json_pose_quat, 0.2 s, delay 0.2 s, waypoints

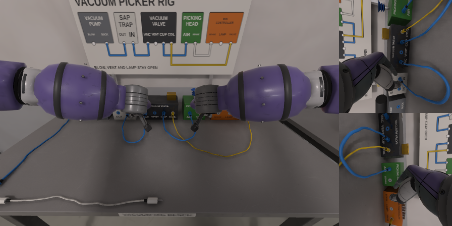R 670 -161 103, 39 -62 -68, 87 49 4, 9, tips 15 29 125, 15 64 125, 6 44 75, -10 40 66. L 670 153 102, 38 62 -69, -87 49 -4, 9, tips 15 -30 124, 15 -64 125, 6 -44 74, -10 -40 66. Base. Head 0 31. Camera 215 0 379, 86 0 -52, 0 -100 0
{"right": {"position": [0.670, -0.161, 0.103], "rotation": [0.354, 0.469, 0.788, -0.183], "gripper": 0.009, "thumb": [0.015, 0.029, 0.125], "index": [0.015, 0.064, 0.125], "middle": [0.006, 0.044, 0.075], "ring": [-0.010, 0.040, 0.066]}, "left": {"position": [0.670, 0.153, 0.102], "rotation": [0.352, -0.471, 0.788, 0.183], "gripper": 0.009, "thumb": [0.015, -0.030, 0.124], "index": [0.015, -0.064, 0.125], "middle": [0.006, -0.044, 0.074], "ring": [-0.010, -0.040, 0.066]}, "base": [0.000, 0.000, 0.000], "head": [0.001, 0.541]}

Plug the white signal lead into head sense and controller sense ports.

{"right": {"position": [0.657, -0.171, 0.102], "rotation": [0.314, 0.588, 0.710, -0.226], "gripper": 0.010, "thumb": [0.015, 0.029, 0.124], "index": [0.015, 0.065, 0.125], "middle": [0.006, 0.044, 0.074], "ring": [-0.010, 0.040, 0.067]}, "left": {"position": [0.657, 0.190, 0.102], "rotation": [0.310, -0.591, 0.708, 0.231], "thumb": [0.016, -0.030, 0.123], "index": [0.016, -0.064, 0.124], "ring": [-0.010, -0.040, 0.067]}, "base": [0.001, 0.000, 0.000], "head": [0.003, 0.549]}
